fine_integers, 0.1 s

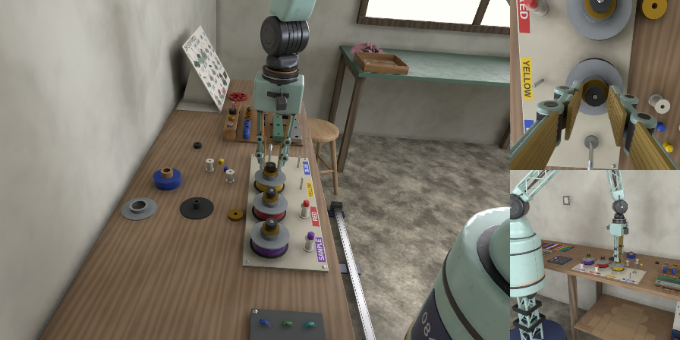R 386 -524 101, 0 0 -100, 100 -8 0, 36. Base. Camera 435 312 610, 0 -84 -55, -100 -4 6
38641,-52391,10070,-23071,-21318,-17,3607,0,0,0

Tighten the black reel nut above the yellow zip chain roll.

38629,-52380,10062,-23054,-21334,-17,1912,-4,-7,-1
